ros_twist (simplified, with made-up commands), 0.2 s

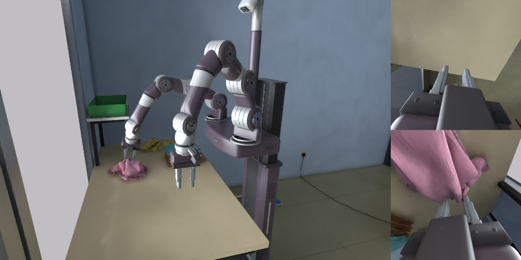R 564 -240 82, 14 -39 -91, 97 -11 20, 35. L 368 342 200, 1 0 -100, -100 0 -1, 36. Base. Camera 534 1082 639, -25 -92 -30, -96 27 0

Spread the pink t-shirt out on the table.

right_twist: {linear: {x: 0.018, y: -0.051, z: -0.094}, angular: {x: 0.00, y: 0.00, z: 0.00}}
right_gripper: {position: 0.035}
left_twist: {linear: {x: 0.000, y: 0.000, z: 0.000}, angular: {x: 0.00, y: 0.00, z: 0.00}}
left_gripper: {position: 0.036}
cmd_vel: {linear: {x: 0.000, y: 0.000}, angular: {z: 0.00}}
